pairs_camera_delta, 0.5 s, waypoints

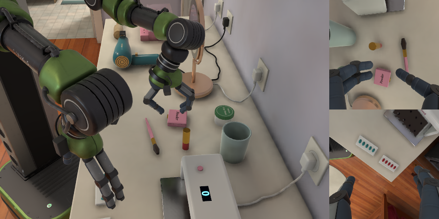R -148 133 597, 0 78 63, 76 41 -50, 126, tips 0 -75 146, 12 74 147, -12 74 147. L 23 7 879, 18 82 54, -98 13 14, 44, tips 0 32 131, 12 -30 131, -12 -30 131. Camera 663, 0 -78 -63

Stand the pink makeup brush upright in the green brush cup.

R: position x=+0 y=+0 z=+0 rotation rx=-0.1 ry=+0.0 rz=-0.1 | L: position x=-64 y=+5 z=+20 rotation rx=+4.0 ry=-18.4 rz=-1.6 grip=-22 thumb thumb_x=+0 thumb_y=-14 thumb_z=-5 index index_x=+0 index_y=+12 index_z=-3 middle middle_x=+0 middle_y=+12 middle_z=-3
